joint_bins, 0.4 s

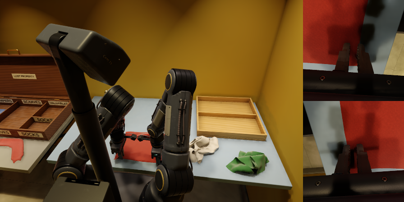R joints -26 37 -6 131 -39 24 -32, 311 -101 793, 0 0 -100, 100 -1 0, 10. L joints -70 61 -62 130 -119 -37 54, 317 106 793, 0 0 -100, -100 1 0, 12. Torso joints 465. Base. Camera -358 -233 1634, 81 17 -56, 16 -98 -7

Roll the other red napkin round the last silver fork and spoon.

127 128 127 128 127 128 129 23 128 128 128 128 128 127 129 23 128 128 128 128
